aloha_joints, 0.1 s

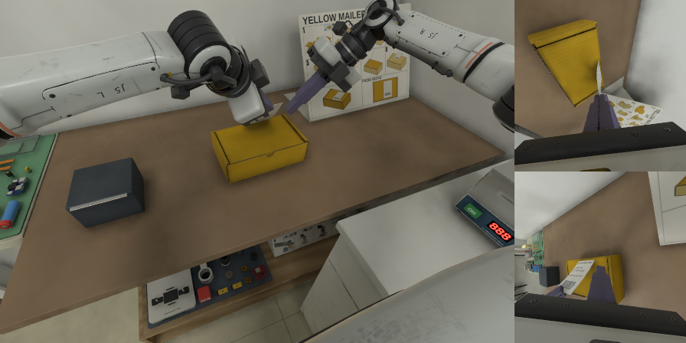R joints 87 55 -80 61 -60 77 -158, 606 -322 110, 24 58 -78, -23 -75 -63, 0. L joints 97 -3 -91 74 -108 49 -14, 562 -230 161, 46 -57 -68, 83 1 55, 0. Torso joints 289. Base. Camera 143 -31 438, 63 -27 -73, -39 -92 0
[1.691, -0.051, -1.584, 1.292, -1.883, 0.864, -0.248, 0.00, 1.514, 0.957, -1.403, 1.068, -1.055, 1.341, -2.764, 0.00, 0.289, 0.000, 0.000, 0.000]

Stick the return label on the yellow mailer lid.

[1.681, -0.027, -1.674, 1.474, -2.170, 0.842, 0.009, 0.00, 1.513, 0.953, -1.404, 1.107, -1.065, 1.319, -2.726, 0.00, 0.289, 0.000, 0.000, 0.000]
